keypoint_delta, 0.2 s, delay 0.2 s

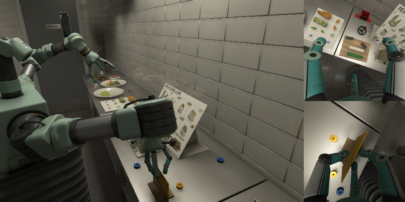R 19 527 586, 17 91 -39, -92 0 -39, 30, tips 0 -23 147, 20 12 146, -20 11 147. L -314 271 1206, 51 82 27, 86 -44 -28, 142, tips 0 82 147, 71 -41 147, -71 -41 147. Base. Camera 618, -1 37 93, 100 2 0

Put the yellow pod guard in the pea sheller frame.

R500501499492500497510500505t500505500i496498500m505497500 L500500500 B500500500
